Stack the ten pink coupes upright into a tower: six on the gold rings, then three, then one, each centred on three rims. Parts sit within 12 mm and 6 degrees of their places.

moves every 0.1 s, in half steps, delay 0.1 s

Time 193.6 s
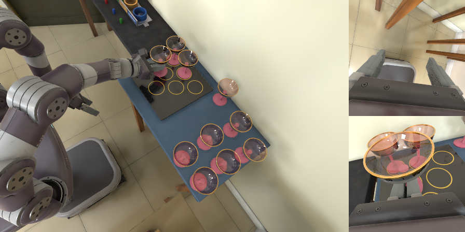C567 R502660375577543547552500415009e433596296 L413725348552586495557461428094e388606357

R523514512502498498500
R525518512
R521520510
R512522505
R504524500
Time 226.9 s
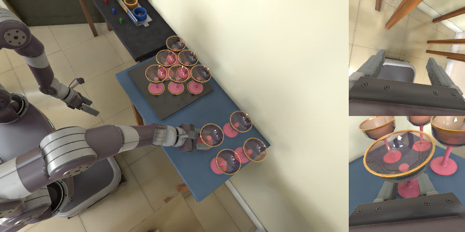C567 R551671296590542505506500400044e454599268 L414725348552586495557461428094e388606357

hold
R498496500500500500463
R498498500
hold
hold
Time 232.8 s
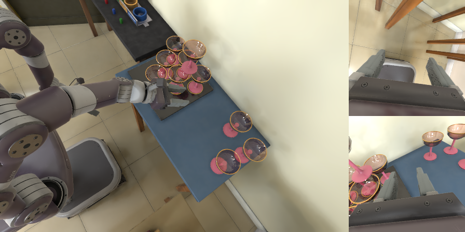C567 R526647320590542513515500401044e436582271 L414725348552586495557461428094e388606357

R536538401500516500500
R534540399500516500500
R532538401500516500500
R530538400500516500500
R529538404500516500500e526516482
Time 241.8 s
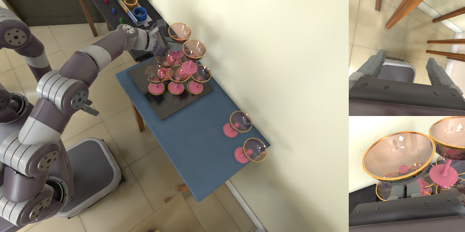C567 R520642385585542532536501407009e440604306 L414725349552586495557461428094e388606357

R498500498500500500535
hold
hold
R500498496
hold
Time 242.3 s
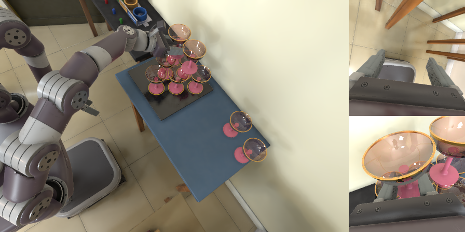C567 R520642385585542532536500407044e440604306 L414725349552586495557461428094e388606357

hold
hold
R479494490
R462488482
R456486476
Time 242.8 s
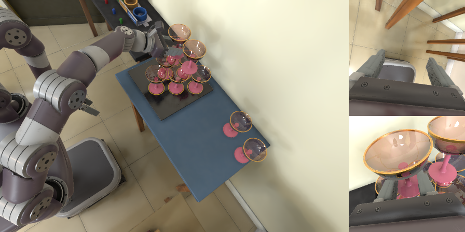C567 R514641383585542533536501407044e438600304 L413725349552586495557461428094e388606357

R461488470498500500500
R470490459498502500500
R481494444
R497496425500504502500
R513496411500508502500
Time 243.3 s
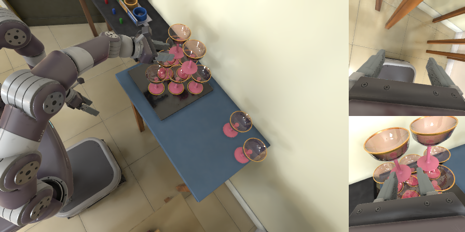C567 R509639371585542531535500406044e433589294 L413725349552586495557461428094e388606357

R527498404500508500500
R541500403498508500500
R551504406498510502500
R557508409500508502500
R561512413500508500500
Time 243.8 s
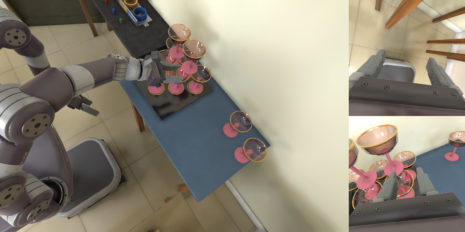C567 R521640346587543525528500404044e435583280 L414725349552586495557461428094e388606357

R561514413500508500500
R560518415500508500500
R560522417500508500500
R558526419500508500500
R558528419500508500500
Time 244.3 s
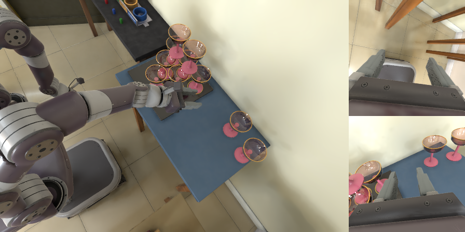C567 R538646323588543519521500402044e442585272 L414725348552586495557461428094e388606357

R556530419500508500500
R554534419500508498500
R554536419498508498500e534526481
R554538421498508500500e538524482
R552538421500508500500
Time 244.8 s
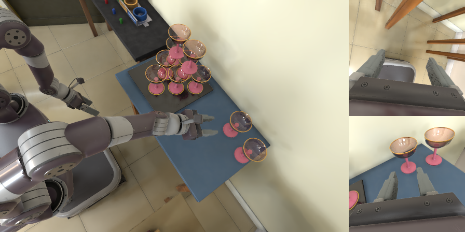C567 R554656301589543513514499401044e451592266 L414725348552586495557461428094e388606357

R550536422500508500500
R545530432500506498500
R540526444500506498500
R530520457
R523512470500504500500
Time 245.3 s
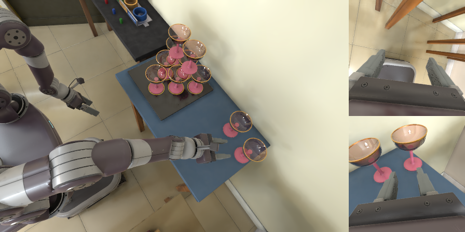C567 R566665283590543508509500400044e460600261 L414725348552586495557461428094e388606357

R511504485
hold
hold
hold
hold
hold
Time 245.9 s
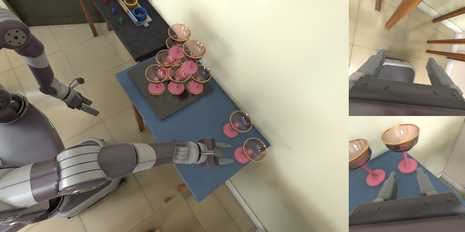C567 R568666281590543507508500400044e461601260 L414725348551586495557461428094e388606357

R496498502
hold
hold
hold
R518500502
R540504504
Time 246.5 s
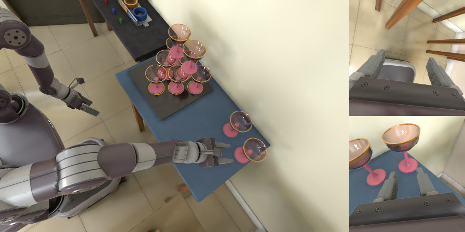C567 R569666282590543507508500400044e462602261 L414725348552586495557461428094e388606357

R556512503
R564514504500500498500
R562512504
R554510503
R540506502
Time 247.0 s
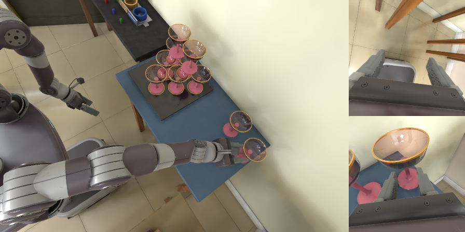C567 R585670283590543507508500400044e474612262 L414725348552586495557461428094e388606357

R526504502502500498500
R512500501
R502498500
hold
R498496500500500500463
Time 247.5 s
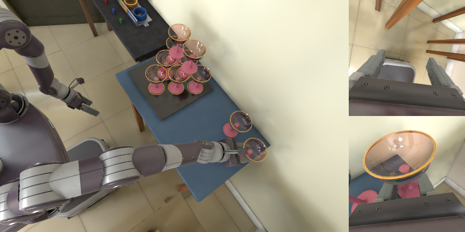C567 R589671283590542507508500400044e477615263 L414725348552586495557461428094e388606357

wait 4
R498498498500500500497
hold
R498498500
hold
R498496500
R498480500
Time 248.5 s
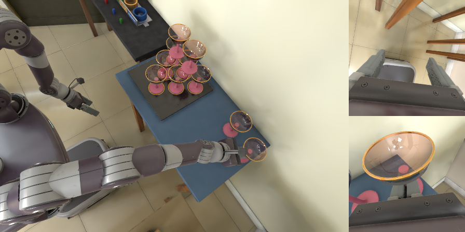C567 R589671283590542507508500400009e477615263 L414725348551586495557461428094e388606357

R494460499
R478446498500498500500
R462440496500496500500
R442440502500494500500
R424442513500492500500
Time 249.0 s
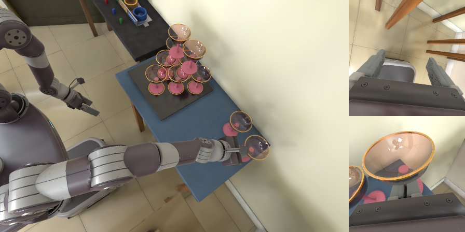C567 R581658283590542510511500401009e469602261 L414725348551586495557461428094e388606357

R413448530498492500500
R409454544498490500500
R412462556500490502500
R416468562500492502500
R419474569500492500500
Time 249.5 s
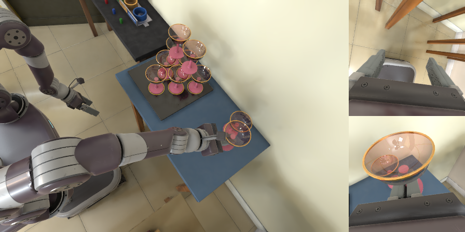C567 R560647294589542516518500402009e450588262 L414725348551586495557461428094e388606357

R423476575500490500500
R424476577500490502500
R424476579500490502500
R424476579500492500500
R424476579502492500500
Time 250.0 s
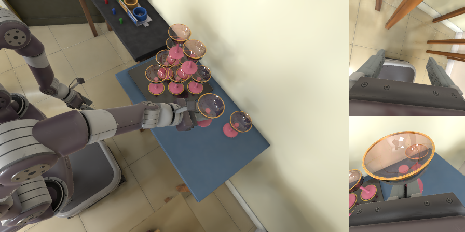C567 R539640315587542523526499403009e439580267 L414725348551586495557461428094e388606357

R424476579502490500500
R424474579500490500500
R424474579500490500500
R426478581500490500500
R430482584500488500500
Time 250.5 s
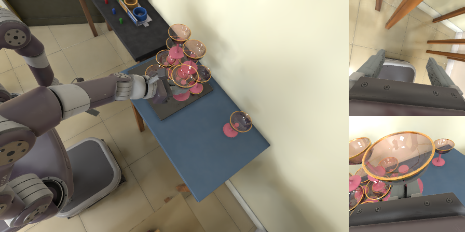C567 R518634337585542531534500406009e431577272 L414725348551586495557461428094e388606357

R436486584500488500500
R448492579500492500500
R461498571500492500500
R475500556
R484500539502496500500
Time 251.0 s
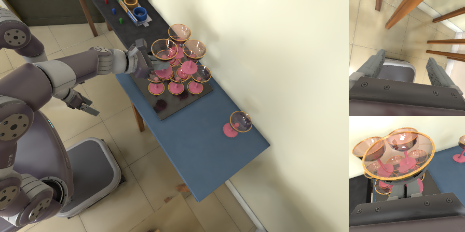C567 R504632359582543537541499409009e428579282 L414725349551586495557461428094e388606357

R490500519
hold
hold
hold
hold
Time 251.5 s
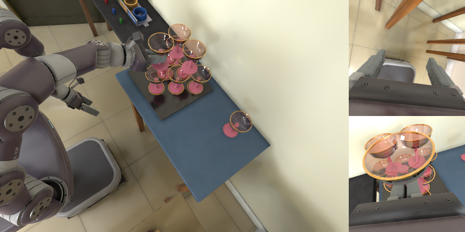C567 R503633363582543538543500410009e428580283 L414725349552586495557461428094e388606357

hold
R500498496
hold
R500498496
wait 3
R512506503
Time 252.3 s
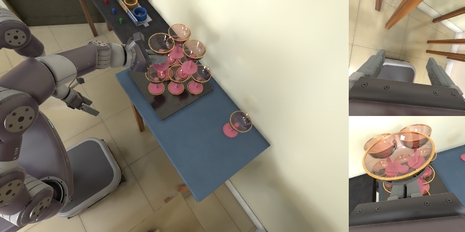C567 R503633363582543538543500410009e428580283 L414725349552586495557461428094e388606357

R525512508
R527516511
R521520508
R512522503
R506522501
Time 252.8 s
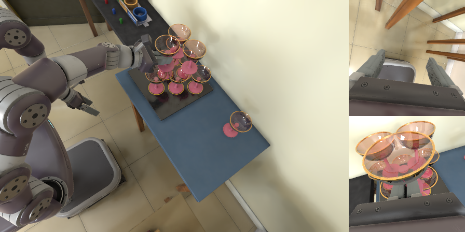C567 R509638365582543538542500409009e433584287 L414725349552586495557461428094e388606357

R502520498
R500512498
R498504498
R498500498500498500535
R498500498
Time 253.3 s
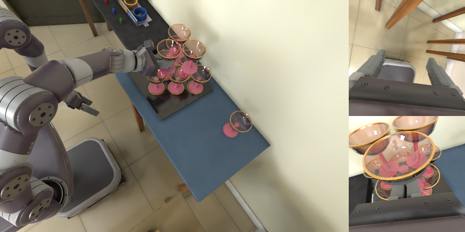C567 R510642365582542539543500410009e433586288 L414725349552586495557461428094e388606357

hold
hold
hold
hold
R479492488
R462488478
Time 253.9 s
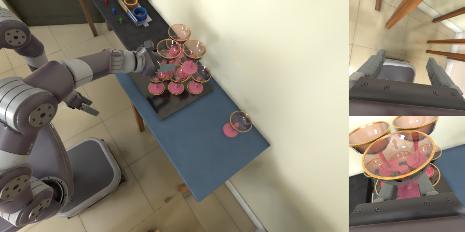C567 R508642365582543539543500410044e432585287 L414725349551586495557461428094e388606357

R458486474500502498500
R465490469
R476494458500504500500
R489496445500506502500
R508498436500508500500
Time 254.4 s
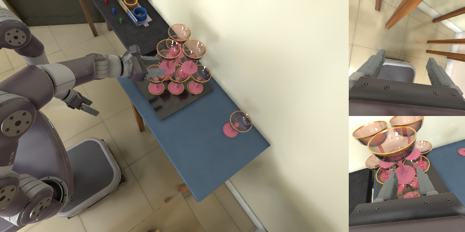C567 R500640355583542537541500409044e427580279 L414725349552586495557461428094e388606357

R527500432500510500500
R549506430500512500500
R565514430500514500500
R577522433500514500500e535508493
R582526438500514500500e542514500
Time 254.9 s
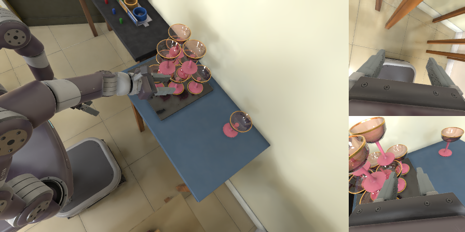C567 R515643336586542528531500405044e431579273 L414725348552586495557461428094e388606357

R584534442500514500500e546520506
R584540444500514500500
R582542446500514500500
R580544445500514498500
R580544445500512498500
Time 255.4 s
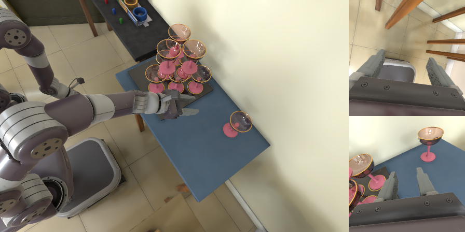C567 R538654321589542517518500402044e445587275 L414725348552586495557461428094e388606357

R577544447500512500500
R569538454500512500500
R560532462500510498500
R547522470500508498500
R532516479
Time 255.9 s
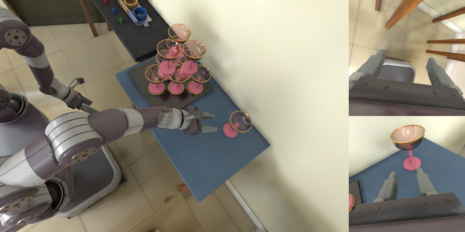C567 R556664309590542508509500400044e458597275 L414725348552586495557461428094e388606357

R515508487500502500500
hold
hold
hold
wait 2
R498498502
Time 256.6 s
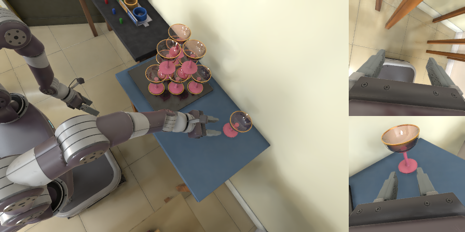C567 R558666308590542507508500400044e459599275 L414725348552586495557461428094e388606357

hold
hold
hold
R518500500
R538504502
R556512503
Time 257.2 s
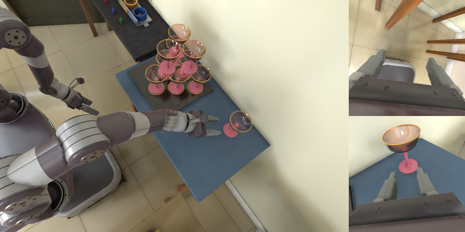C567 R561666308590542507508500400044e462601276 L413725348552586495557461428094e388606357

R564514504500502498500
R562514504
R554512503
R540508502
R526502500
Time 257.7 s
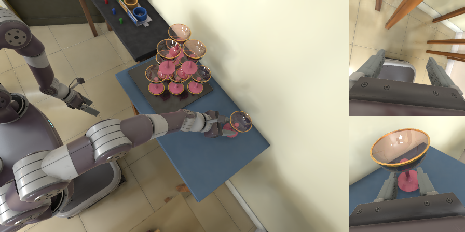C567 R577671310590542506507500400044e472612278 L414725348552586495557461428094e388606357

R512498501
R502498500
hold
R498498498500498500463
hold
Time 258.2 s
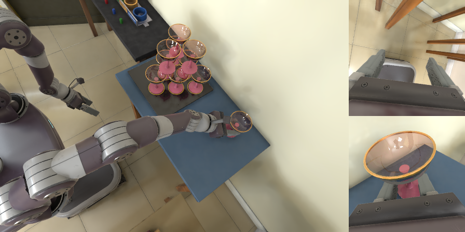C567 R580671310591542507507500400041e473614277 L414725348552586495557461428094e388606357

hold
hold
hold
R498498500500500500497
R498498500500500500504
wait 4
R498480500
R496460502
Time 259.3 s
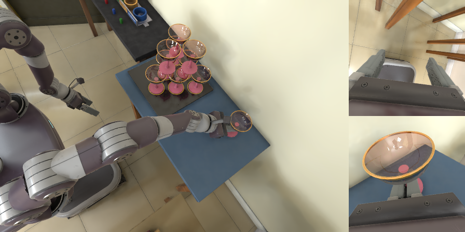C567 R580671310590542507508500400009e473613277 L414725348551586495557461428094e388606357

R485440509
R472430515500498500500
R459420526500494500500
R448418535500492500500
R442418541500492500500
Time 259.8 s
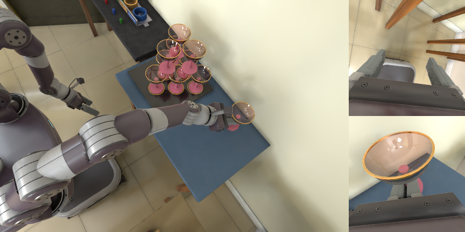C567 R572651316590542511512500401009e465598277 L414725348551586495557461428094e388606357

R439420544500492500500
R437422546500490500500
R436424544500490500500
R436424544500492502500
R437426546500492502500
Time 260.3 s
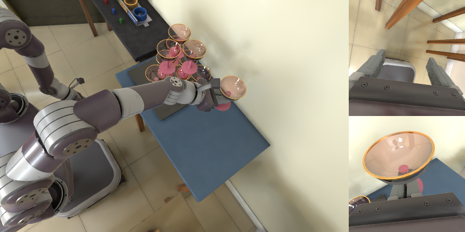C567 R555630328589542518520500402009e451584277 L414725348551586495557461428094e388606357

R437426546500490500500
R437426548500490500500
R435428552500490500500
R434436556500488500500
R432444564500488500500
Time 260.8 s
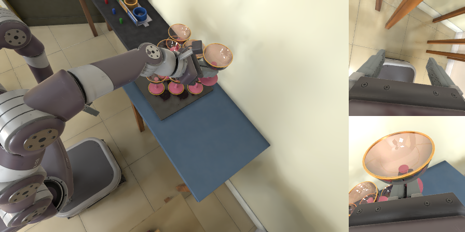C567 R537611342587542526529500404009e440576277 L414725348551586495557461428094e388606357

R431456568500488500500
R431470574502490500500
R435482574502490500500
R441494569500492500500
R452500558500494498500
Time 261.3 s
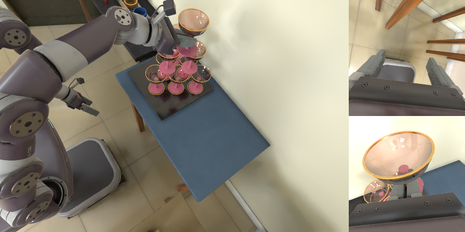C567 R521604361584543533537500407009e434577284 L414725349551586495557461428094e388606357

R464502543500494498500
R475500530
R487500513
R496498502
hold
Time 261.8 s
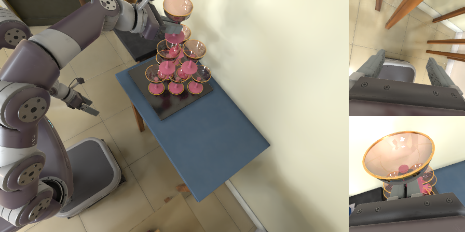C567 R514605370583542536540499408009e433579288 L414725349552586495557461428094e388606357

hold
hold
hold
R501498494
hold
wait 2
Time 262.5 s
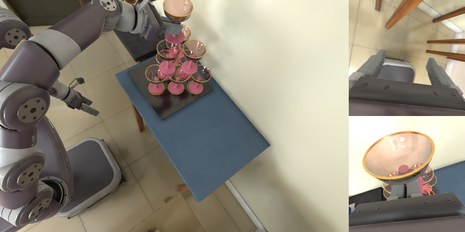C567 R514605370583542536540499408009e433579288 L414725349552586495557461428094e388606357

R512504503502498500500
R525512508
R527518511
R521520508
R512522503
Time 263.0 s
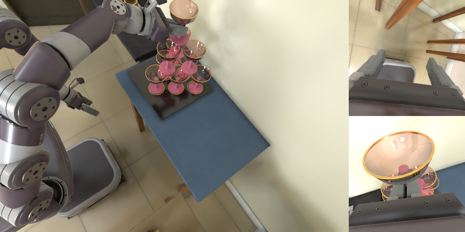C567 R519610372583542537541500409009e437583291 L414725349552586495557461428094e388606357

R506522501
R502520498
R500514498
hold
R498500498500500502535
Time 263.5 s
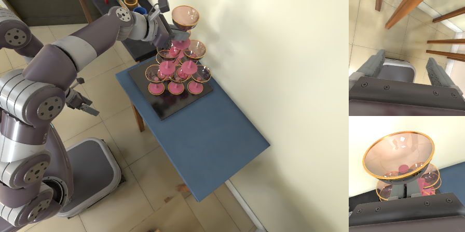C567 R520614373583542537541500409009e437584291 L414725349552586495557461428094e388606357

hold
hold
hold
hold
hold
R483494488
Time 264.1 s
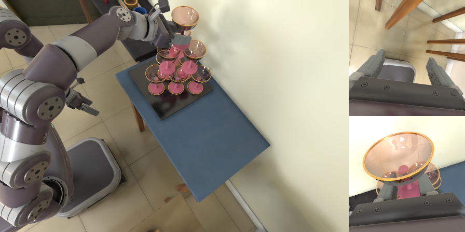C567 R520614373582543537541500409044e438584291 L414725349552586495557461428094e388606357

R464490480500500498500
R446486475
R437484470
R427482463500500500500
R419480462
